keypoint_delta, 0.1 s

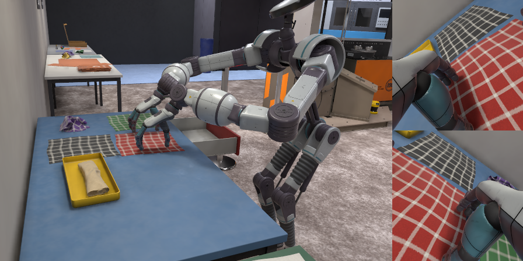R -234 551 1600, -2 100 1, -95 -1 -30, 97, tips 22 -1 153, 30 116 155, 6 117 154. L -165 552 1387, 0 100 -1, 95 1 31, 96, tips 21 0 153, 30 -116 155, 6 -116 154. Base. Camera 1433, 1 33 94, 100 -4 0

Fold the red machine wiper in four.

R498501499504500502495500500t500500500i500501500m500500500 L498500499503501501494499498t499501500i501500500m500500500 B500500500
